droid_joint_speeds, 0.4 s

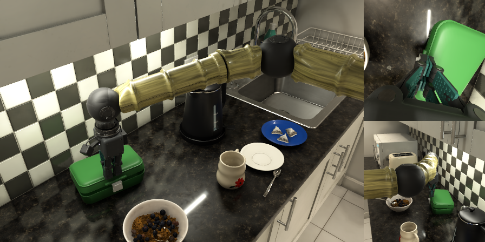R joints 89 51 81 69 91 80 -12, 892 -493 98, 4 -2 -100, 51 -86 3, 0. Torso joints 772. Camera 724 210 751, -4 -82 -56, -100 5 0

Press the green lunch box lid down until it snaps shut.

[0.00, 0.00, 0.00, 0.00, 0.00, 0.00, 0.00, 0.96, 0.000]
